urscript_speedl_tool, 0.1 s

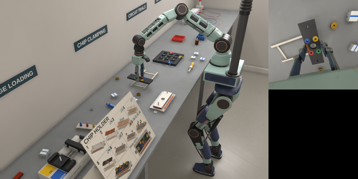R 4 933 1593, 0 100 0, -51 0 -86, 57. Base. Camera 1011, -2 55 84, 100 4 0

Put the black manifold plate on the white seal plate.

speedl(in_tool([0.141, 0.070, -0.046, 0.07, -0.02, 1.05]), a=5)
rq_move(166)
set_base([0.000, 0.000, 0.00])
